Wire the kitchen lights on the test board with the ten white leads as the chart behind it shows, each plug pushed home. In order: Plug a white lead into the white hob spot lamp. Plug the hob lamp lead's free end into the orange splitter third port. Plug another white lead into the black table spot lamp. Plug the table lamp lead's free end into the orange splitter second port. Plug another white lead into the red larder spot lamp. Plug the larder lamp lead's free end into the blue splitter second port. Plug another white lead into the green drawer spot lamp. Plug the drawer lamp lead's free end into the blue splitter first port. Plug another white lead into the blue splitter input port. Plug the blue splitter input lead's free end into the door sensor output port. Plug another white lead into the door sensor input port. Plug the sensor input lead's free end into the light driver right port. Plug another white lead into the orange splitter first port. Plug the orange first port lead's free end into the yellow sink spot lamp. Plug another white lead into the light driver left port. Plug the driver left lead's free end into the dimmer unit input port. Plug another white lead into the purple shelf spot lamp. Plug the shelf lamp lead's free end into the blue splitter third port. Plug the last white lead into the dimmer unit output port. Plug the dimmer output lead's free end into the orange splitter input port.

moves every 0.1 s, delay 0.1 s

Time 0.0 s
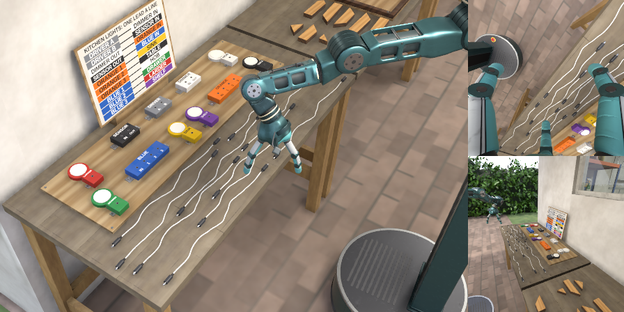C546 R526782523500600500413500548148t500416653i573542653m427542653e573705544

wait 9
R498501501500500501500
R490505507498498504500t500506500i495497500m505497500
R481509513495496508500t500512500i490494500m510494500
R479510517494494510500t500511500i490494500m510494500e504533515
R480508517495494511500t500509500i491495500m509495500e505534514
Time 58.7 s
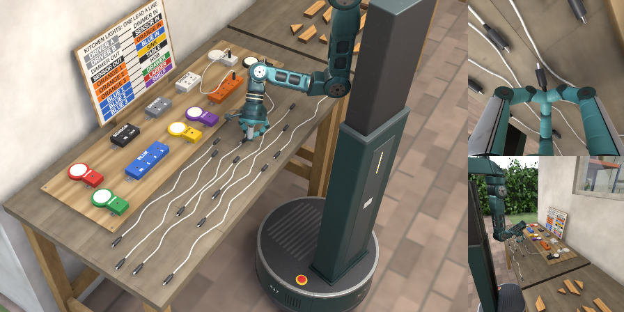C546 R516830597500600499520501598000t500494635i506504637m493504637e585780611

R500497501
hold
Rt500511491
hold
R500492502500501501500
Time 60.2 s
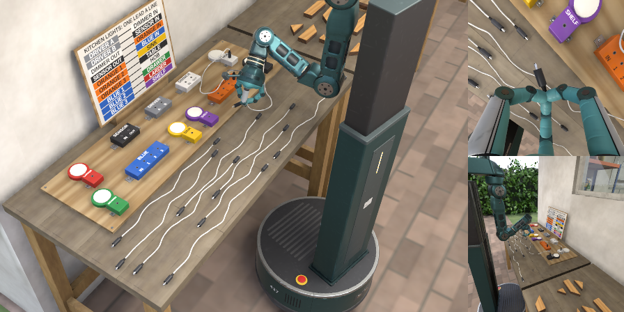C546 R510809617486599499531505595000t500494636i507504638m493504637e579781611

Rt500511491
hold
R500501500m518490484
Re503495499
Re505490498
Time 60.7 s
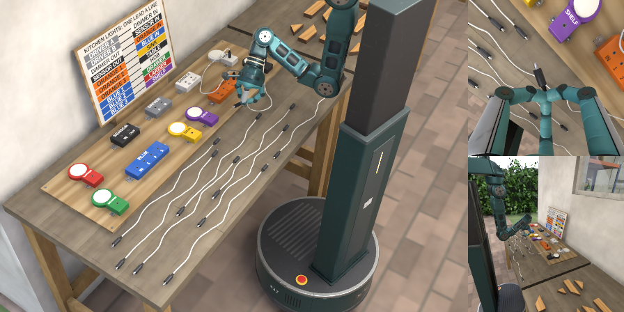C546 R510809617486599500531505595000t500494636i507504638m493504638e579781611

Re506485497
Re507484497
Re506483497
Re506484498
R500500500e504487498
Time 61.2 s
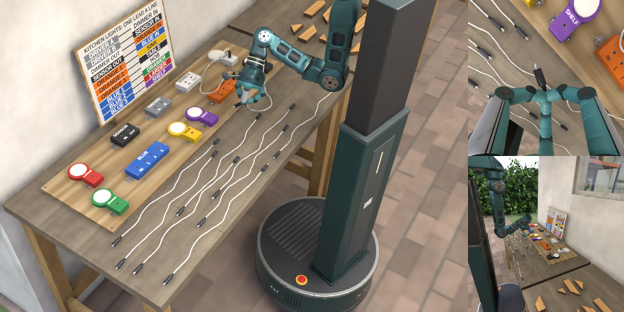C546 R510809617486599500531505595000t500494636i507504638m493504638e582773610

R500499500e503491499
hold
hold
hold
hold
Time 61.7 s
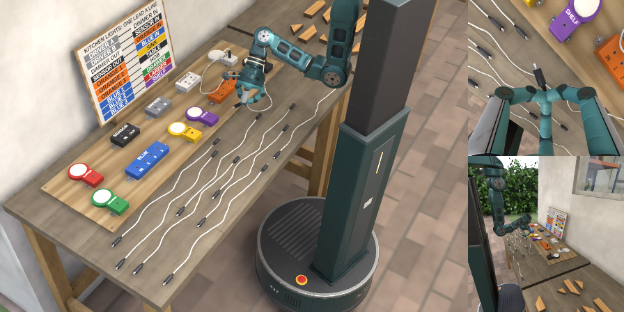C546 R510809617486599500531505595000t500494636i507504638m493504637e583769610

R498494504501507497500
R497488510502515494500
R495488520503522490500
R493492528503528487500
R491495532502531485500
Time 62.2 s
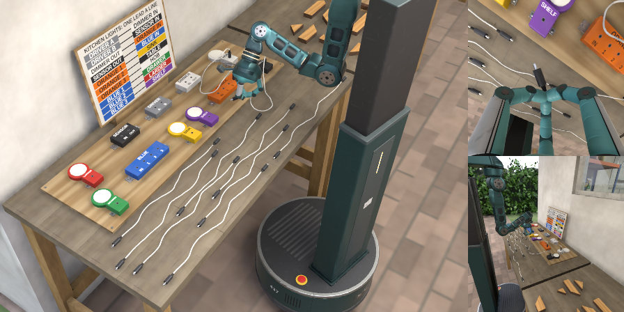C546 R509805623498600505554497584000t500494636i507504638m493504637e579769611

R491497533500531485500
R491499534498531485500
R492500534496530486500
R492502535495530487500t500513489i481489481m518489482
R492506534494531487500t500513490
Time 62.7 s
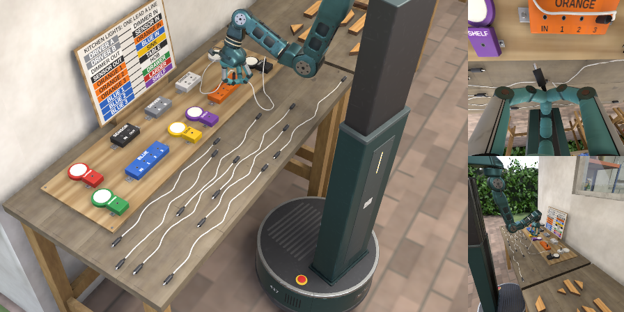C546 R505804641527596493588478542000t500494636i506504638m494504637e561767621

R492511532492531488500t500514488i479488479m520489480
R493515530491530489500t500516486i477487475m522487476
R494519526491529491500t500518483i474485471m525486472
R495521520491526493500t500520481i472484467m527484468
R496518513493519495500t500522479i471483463m529483464
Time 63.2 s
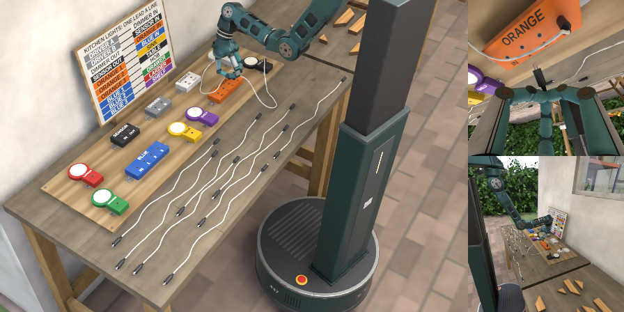C546 R501812656533585460592461494000t500494636i506504638m494504637e549760635

R498511507496512498500t500523477i470483460m529483461
R499505502499505500500
R500502499500501500500t500520481i472484467m527484468
Rt500518485i475486473m524486474
Rt500515488i478488478m521488479
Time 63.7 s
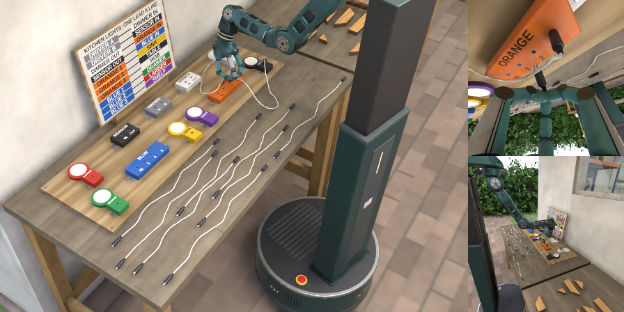C546 R500816659529581449589457482000t500494636i506504637m494504637e548758640

Rt500511491i482490484m517490485
R500500501m517490484
R499502504t500512491
R498504507499500499500
R498505508498500498500
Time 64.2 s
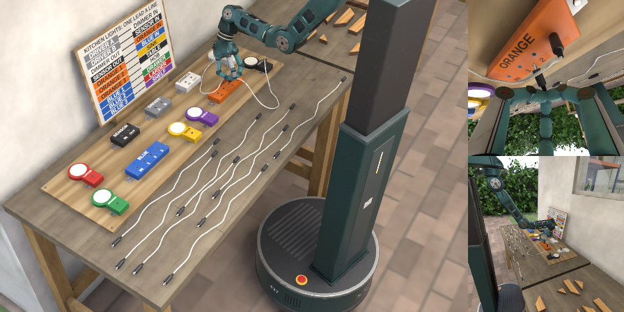C546 R500817660529581450589457482000t500494636i507504638m494504638e547757641

R498506507
R499505502
R501504497
R502504494
R502505494
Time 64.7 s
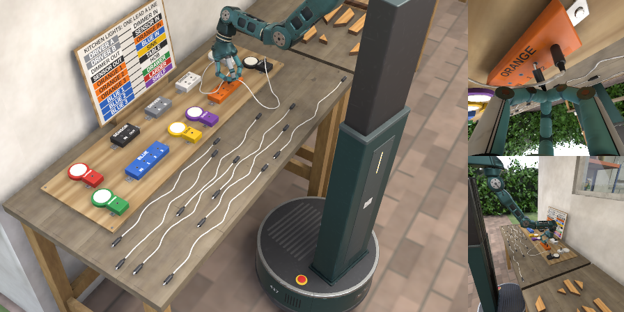C546 R500819661531580448588455483000t500494636i507504638m494504638e545755643

R501504498501500501500
R500502502503500502500
R499500503506500503500
R498499503509500505500
R497499503511500506500t500513489i480489481m519489482
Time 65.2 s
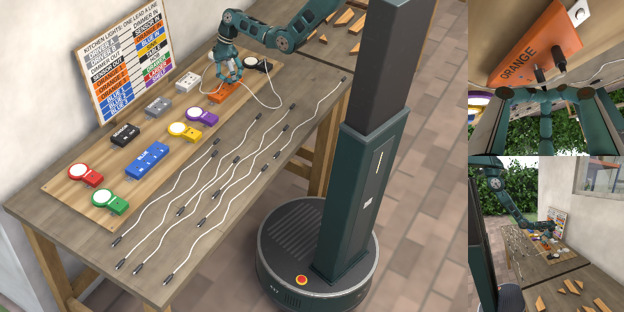C546 R500821661528584454589460480000t500494636i507504638m494504638e547757641

R497500504511500507500t500515487i477487477m522488478
R497500504511500507500t500518484i475486472m524486473
R497500505512500507500t500520482i473484469m526485470
R496502506513500507500t500521479i471483464m528484465
R495503507513500507500t500523477i469482460m530483461
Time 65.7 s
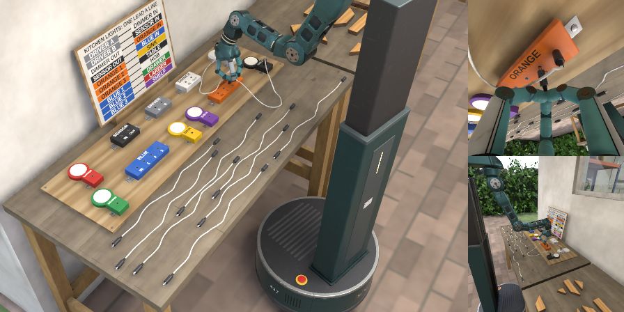C546 R498819663516595473594477473000t500494636i506504638m494504637e555763632

R495505507512499507500
R496506507512499507500
R497506506512500507500
R498508506511500506500
R499508504507500504500
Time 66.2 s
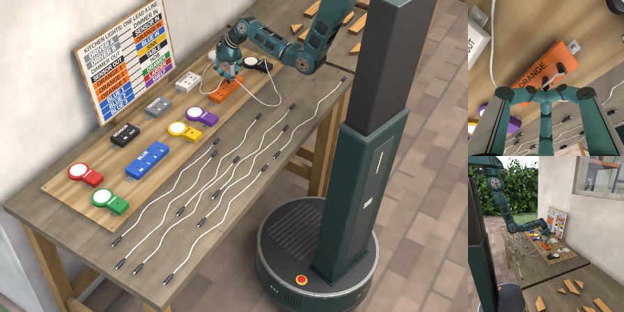C546 R495820667501600498596499471000t500494636i506504637m494503637e564767623

R501509501
R501511500m530483462
R501513500
R502519499i470483462
R502523499
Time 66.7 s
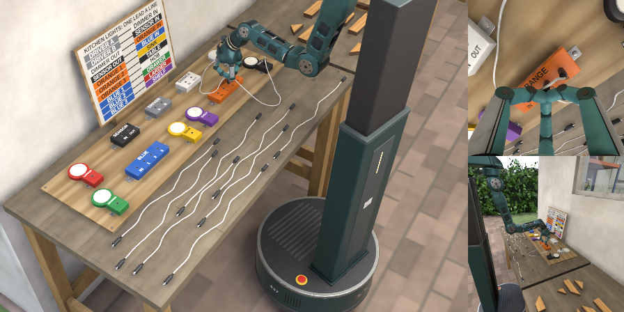C546 R495821668498600502596502471000t500495636i506504637m494503636e565767622

R502521498m529483463
R502517499m529483464
hold
Ri470483464
Rt500522479m529483465
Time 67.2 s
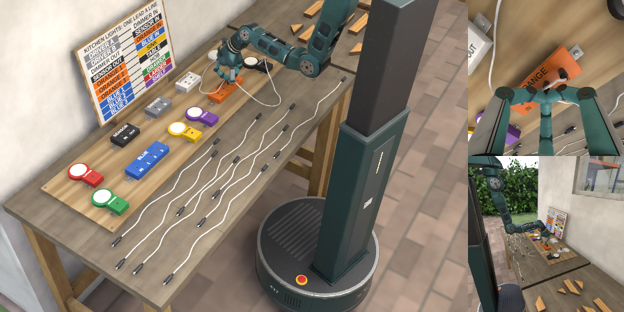C546 R495823667498600502595503470000t500495635i506503636m494503636e565767622

R500509500t500517484i475486473m524486473
R500500500t500502495i492495490m508495490
R500499501t500488500i508505499m492505499
R500500501t500484502i512507501m488507501
Rt500483504i513507502m486508503
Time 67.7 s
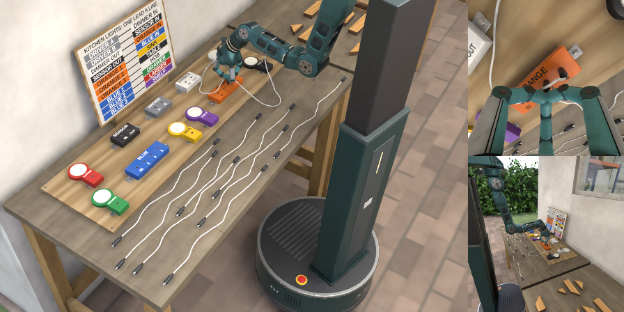C546 R495822668499600501596501471004t500490633i509505634m492505633e565767622

Rt500491503i511506503m491505503
R503491502t500498501i503502501m498501501
R506479504500499500500t500502500i499499500
R517479510500487499500
R530485517500471499500
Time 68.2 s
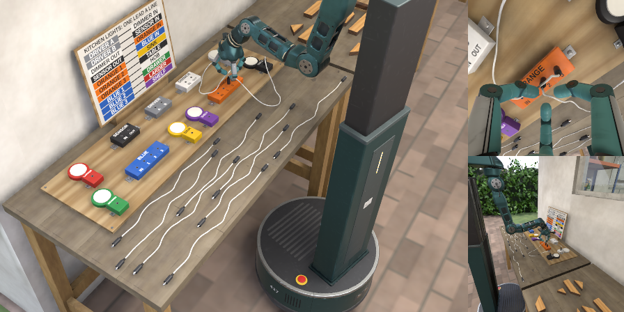C546 R497816669499600501596501473026t500479637i519511637m482511637e565767622

R539490523501461501500
R542494526503458502500
R546497526509460502500
R550500525516463502500
R551501519523466500500
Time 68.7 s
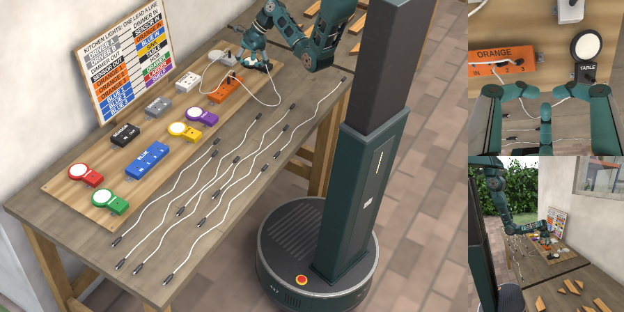C546 R520812682495599510590501543024t500480637i518510636m482510637e569767627

R551501512528468497500
R548502506529469492500
R544502502528468487500
R538502499524467482500
R534501497520466479500
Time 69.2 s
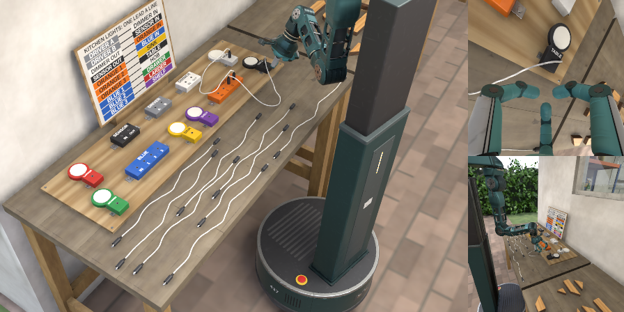C546 R545812687486585550548461579024t500480637i518510636m482510637e579769612

R532501495516465477500
R531501494513465476500
R530501493510465474500
R529500493508465473500
R528500492505465473500
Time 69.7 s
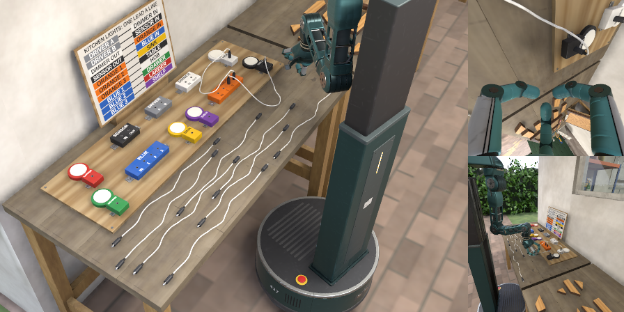C546 R562812684483578560472437573024t500480637i518510636m482510637e581768600

R528500491502465472500
R530499490499465472500
R531500488495466472500
R535499486490467472500
R539499484485468473500
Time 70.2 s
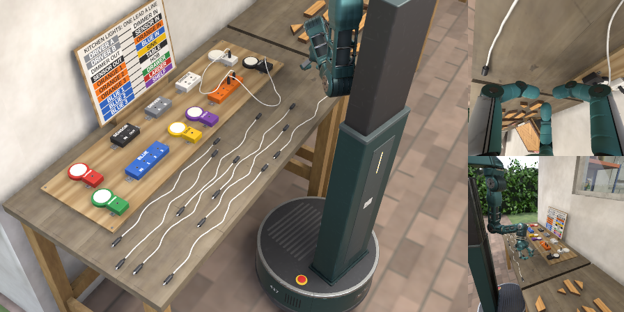C546 R578813678487587547411469533024t500480637i518510636m482510637e582767593

R542499483482470477500
R544500483480472483500
R544500484481473489500
R543500485482474494500
R539500487487474497500
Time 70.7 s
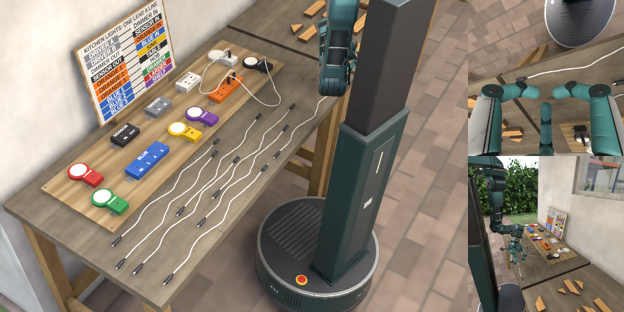C546 R602813667500599511401502483024t500480637i518510636m482510637e578767593

R534500490493473499500
R526500494497478500500
R516499497500486499500
R508500499500493499500
R502500500
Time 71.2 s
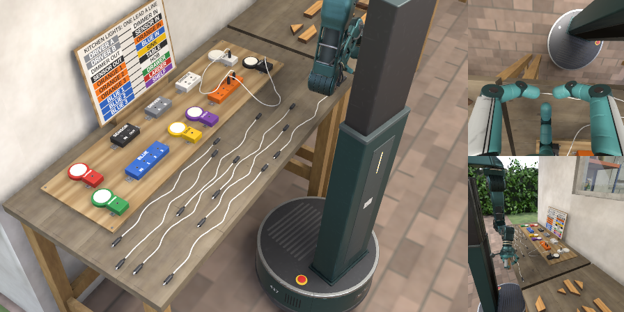C546 R616813663499600501414500448024t500480637i518510636m482510637e571767596

R500500501
hold
hold
B499500503
B498500508
B496500515
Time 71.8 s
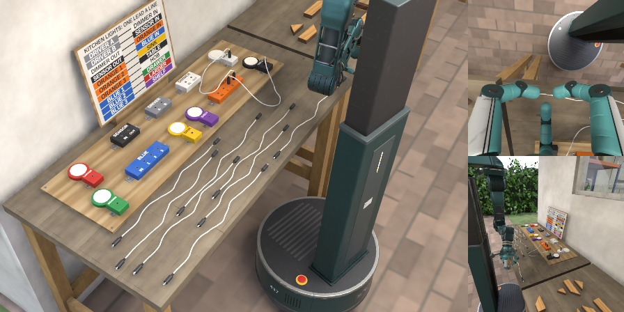C546 R616813663500600500415500447024t500480637i518510636m482510637e571767596

B494500522
B491500528
B490500534
B488500539
B486499546
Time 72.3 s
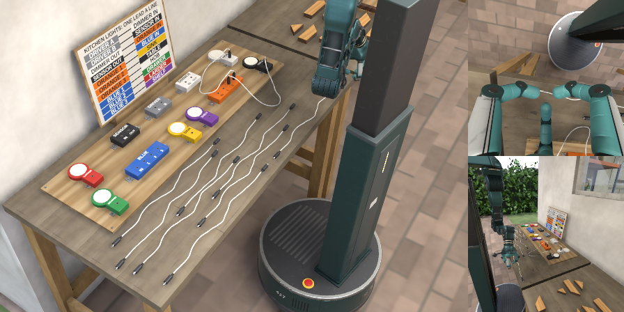C546 R612813663500600500420500439024t500480637i518510636m482510637e574767592

B485499551
R500500500 B484499555
B483499561
B481499566
B480499570
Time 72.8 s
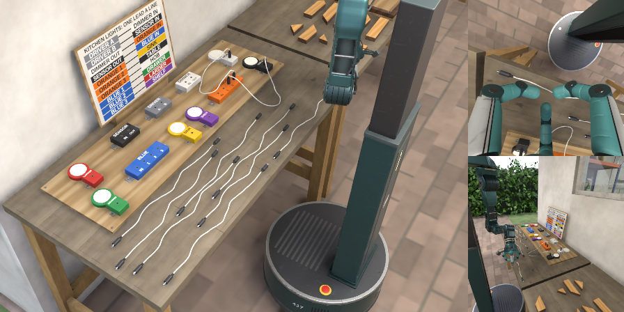C546 R604813660499600500435500424024t500480637i518510636m482510637e582767582

B479499573
R500500500 B478498577
B478498579
B477498580
B477498580
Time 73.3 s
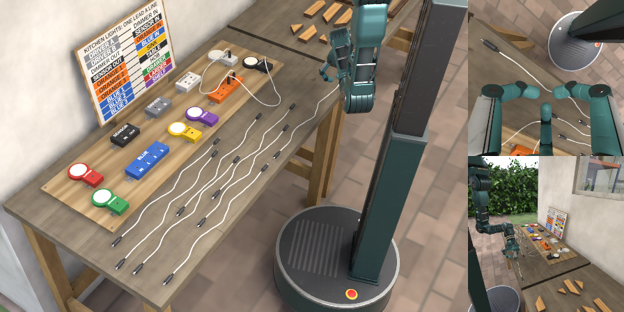C546 R595813653499600500459500409024t500480637i518510636m482510637e596767572

B477498581
B477498581
B477498582
B478498580
B478498578
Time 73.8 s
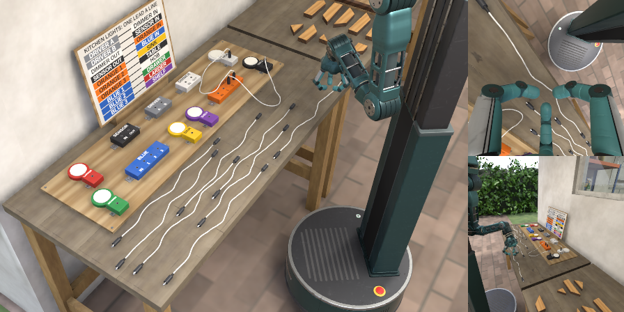C546 R587813642499600500490500400024t500480637i518510636m482510637e614767566

B478498576
B479498573
B481498569
B481498566
B482498561
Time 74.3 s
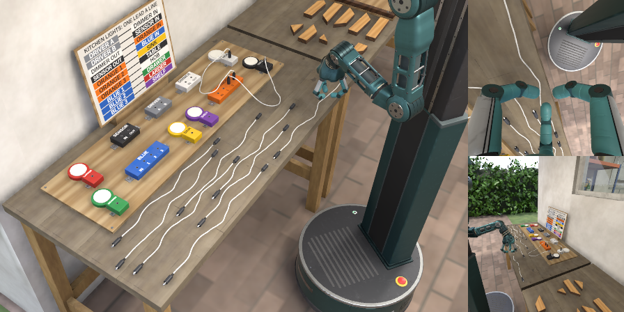C546 R584813631499600500519500402024t500480637i518510636m482510637e631767566

B484498555
B486498551
B487498546
B489499540
R500500500 B491499533
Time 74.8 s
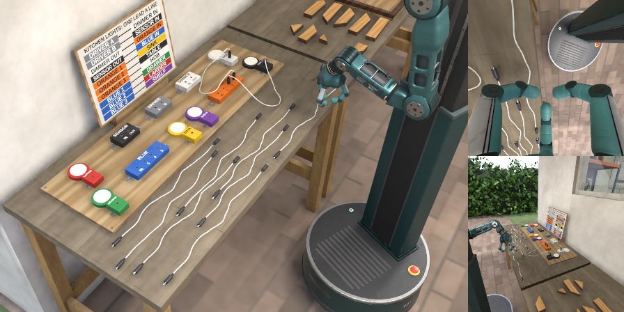C546 R583813623500600500540500408024t500480637i518510636m482510637e643767569

B493499527
B494499522
B496499516
R500500501 B498499509
B502499503
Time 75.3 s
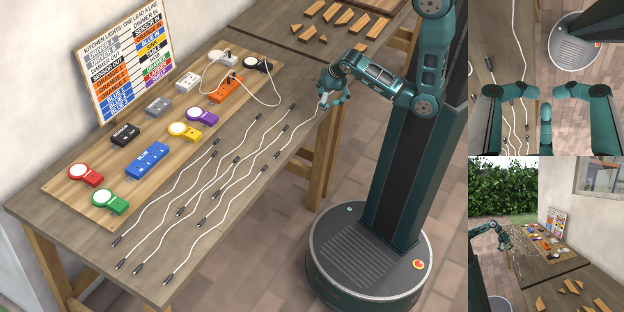C546 R584813619500600500548500412024t500480637i518510636m482510637e648767571

B508499500
R499500499 B517499499
B526499499
B534499500
B541500499
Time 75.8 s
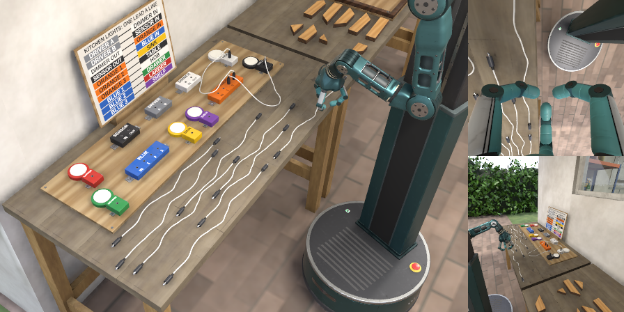C546 R580813618499600499546500411024t500480637i518510636m482510637e643767567

B548500496
B554500492
B560500488
B564500487
B567500485
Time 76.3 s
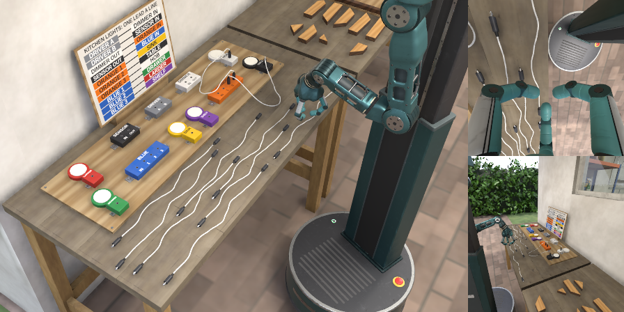C546 R557813602499600499541500409024t500480637i518510636m482510637e614767547

B569500483
B569500482
B569500481
B568500480
B566500480
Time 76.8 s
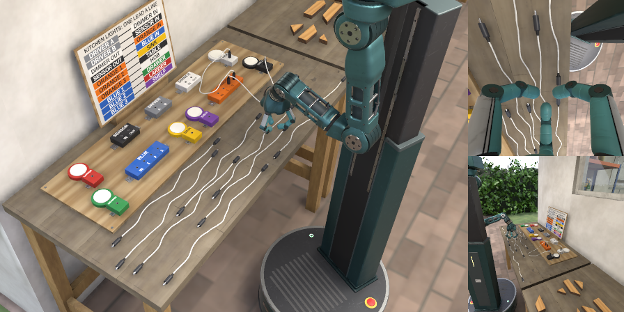C546 R530813588500600500535500406024t500480637i518510636m482510637e587767531

B563500480
B558500481
B552500482
B546500484
B539500486
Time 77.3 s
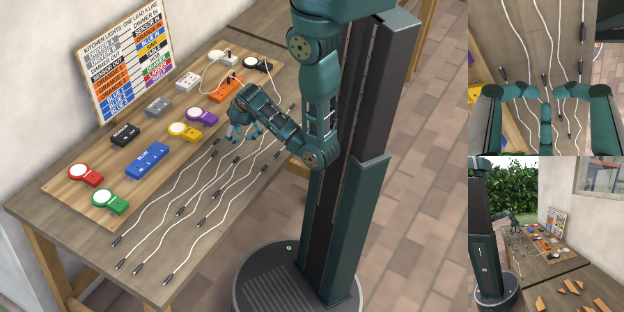C546 R504813575500600500528500404024t500480637i518510636m482510637e557767515

B531500489
B524501492
B515501495
B507501495
B506501489
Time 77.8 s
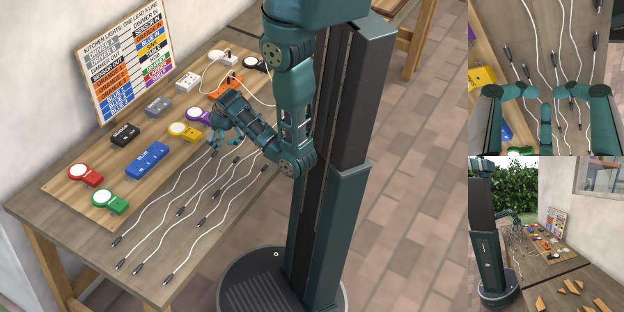C546 R491813570500600500525500403024t500480637i518510636m482510637e542767508

B513500476
B524500459
B533499445
B538498436
B540498432
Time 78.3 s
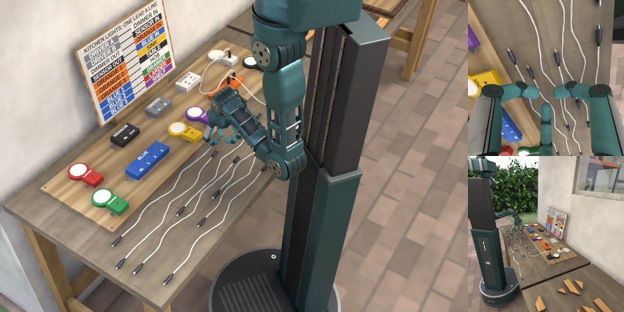C546 R488813573499600500514500401024t500480637i518510636m482510637e531767505

R500500502 B539498435
B534498441
R503500501 B527499453
B518499470
B507500487
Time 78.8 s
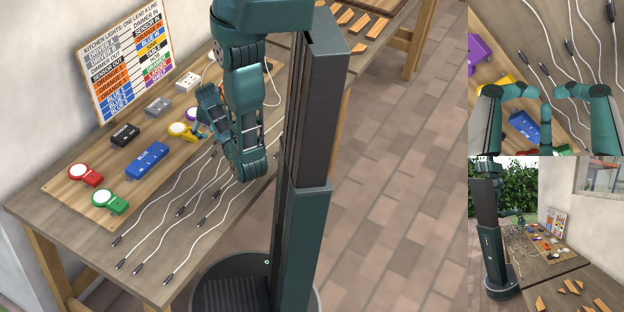C546 R480813579500600500492500400024t500480637i518510636m482510637e508767503

R501499499
hold
hold
hold
hold
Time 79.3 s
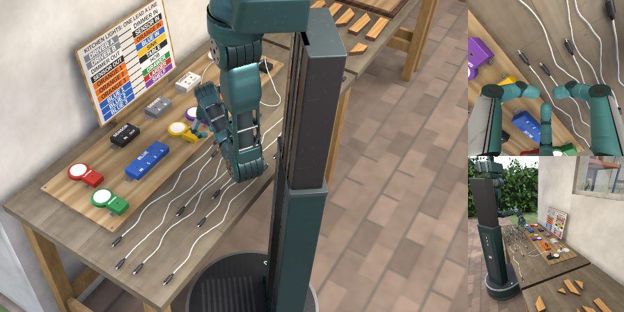C546 R481812579499600500490500401024t500480637i518510636m482510637e506767503

hold
hold
hold
hold
R498505507
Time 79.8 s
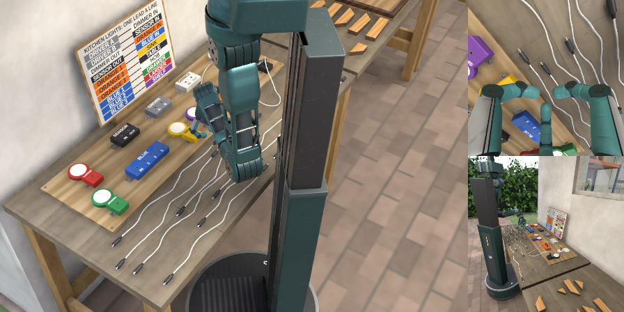C546 R480813579499600500490500401024t500480637i518510636m482510637e506767503

R496512514500499500500
R495520519500498500500
R495524520500498499500
R497520515
R498512508501499500500
